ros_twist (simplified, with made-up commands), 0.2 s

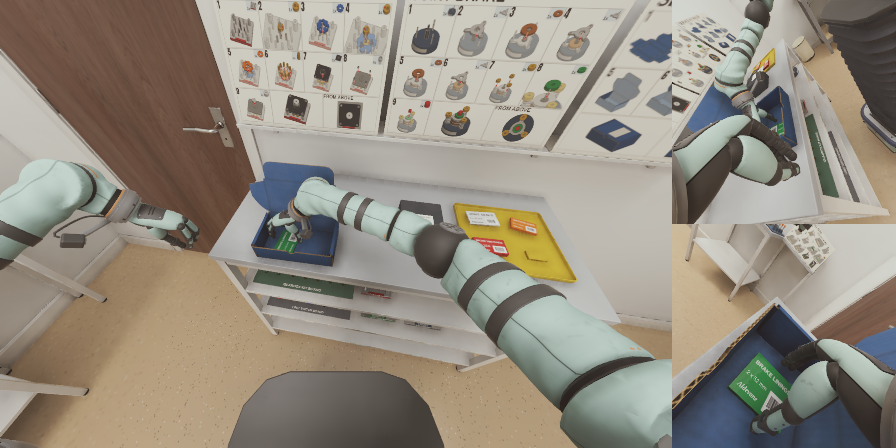R 514 147 24, 0 0 -100, 25 97 0, 72, tips 13 -2 105, 18 80 106, 4 84 105. L 410 341 137, 0 0 -100, -22 98 0, 2, tips 13 -32 104, 18 -47 106, 3 -47 105. Base. Head 0 45. Camera 118 3 550, 65 0 -76, 0 -100 0

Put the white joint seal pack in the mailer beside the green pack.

right_twist: {linear: {x: -0.004, y: 0.002, z: 0.169}, angular: {x: 0.00, y: 0.00, z: 0.00}}
right_gripper: {position: 0.070}
right_thumb: {thumb_x: 0.000, thumb_y: 0.000, thumb_z: 0.000}
right_index: {index_x: 0.000, index_y: 0.000, index_z: 0.000}
right_middle: {middle_x: 0.000, middle_y: -0.010, middle_z: 0.000}
left_twist: {linear: {x: 0.000, y: 0.000, z: 0.000}, angular: {x: 0.00, y: 0.00, z: 0.00}}
left_gripper: {position: 0.002}
left_thumb: {thumb_x: 0.000, thumb_y: 0.000, thumb_z: 0.000}
left_index: {index_x: 0.000, index_y: 0.000, index_z: 0.000}
left_middle: {middle_x: 0.000, middle_y: 0.000, middle_z: 0.000}
cmd_vel: {linear: {x: 0.000, y: 0.000}, angular: {z: 0.00}}
head: {pan: 0.00, tilt: 0.00}
